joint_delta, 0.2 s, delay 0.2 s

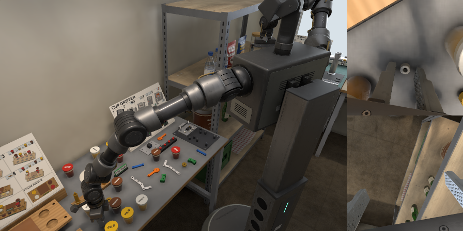R joints 141 44 -121 131 -72 31 -150, 399 -300 477, 0 0 -100, 63 78 0, 110. L joints 33 78 -116 51 -9 30 -18, 156 797 23, 0 -1 -100, 95 -32 0, 28. Torso joints 896. Base. Camera -544 812 983, 73 -40 -55, -48 -87 -1

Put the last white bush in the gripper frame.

R500500500500500500501500 L478482506476517506514500 B500500500
